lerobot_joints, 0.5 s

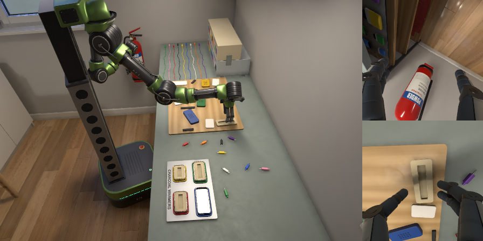R joints 32 36 66 41 -109 85, 606 -471 924, 0 0 -100, -28 -96 0, 57, tips 0 -38 145, 12 36 146, -12 37 147. L joints 33 -23 128 -28 -111 -35, 282 427 865, 33 34 -88, -94 6 -33, 126, tips 0 75 145, 12 -74 147, -12 -74 147. Torso joints 651. Base. Camera 21 -1331 1813, 25 70 -67, 92 -38 -6
{"right_j1.pos": 32.2, "right_j2.pos": 36.3, "right_j3.pos": 65.9, "right_j4.pos": 40.9, "right_j5.pos": -109.4, "right_j6.pos": 85.4, "right_grip.pos": 45, "right_thumb_x.pos": 0.0, "right_thumb_y.pos": -37.8, "right_thumb_z.pos": 145.3, "right_index_x.pos": 11.5, "right_index_y.pos": 36.4, "right_index_z.pos": 146.4, "right_middle_x.pos": -11.5, "right_middle_y.pos": 36.7, "right_middle_z.pos": 146.5, "left_j1.pos": 33.2, "left_j2.pos": -22.9, "left_j3.pos": 127.9, "left_j4.pos": -28.3, "left_j5.pos": -110.6, "left_j6.pos": -34.8, "left_grip.pos": 100, "left_thumb_x.pos": 0.0, "left_thumb_y.pos": 75.2, "left_thumb_z.pos": 145.4, "left_index_x.pos": 11.5, "left_index_y.pos": -74.1, "left_index_z.pos": 146.5, "left_middle_x.pos": -11.5, "left_middle_y.pos": -74.1, "left_middle_z.pos": 146.5, "t1.pos": 650.8, "forward.pos": 0.0, "left.pos": 0.0, "turn_left.pos": 0.0}

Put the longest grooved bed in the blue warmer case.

{"right_j1.pos": 32.3, "right_j2.pos": 35.9, "right_j3.pos": 60.4, "right_j4.pos": 39.7, "right_j5.pos": -105.0, "right_j6.pos": 81.3, "right_grip.pos": 45, "right_thumb_x.pos": 0.0, "right_thumb_y.pos": -37.3, "right_thumb_z.pos": 145.3, "right_index_x.pos": 11.5, "right_index_y.pos": 36.6, "right_index_z.pos": 146.5, "right_middle_x.pos": -11.5, "right_middle_y.pos": 36.7, "right_middle_z.pos": 146.6, "left_j1.pos": 33.2, "left_j2.pos": -22.9, "left_j3.pos": 127.9, "left_j4.pos": -28.3, "left_j5.pos": -110.6, "left_j6.pos": -34.9, "left_grip.pos": 100, "left_thumb_x.pos": 0.0, "left_thumb_y.pos": 75.2, "left_thumb_z.pos": 145.4, "left_index_x.pos": 11.5, "left_index_y.pos": -74.1, "left_index_z.pos": 146.5, "left_middle_x.pos": -11.5, "left_middle_y.pos": -74.1, "left_middle_z.pos": 146.5, "t1.pos": 650.8, "forward.pos": 0.0, "left.pos": 0.0, "turn_left.pos": 0.0}
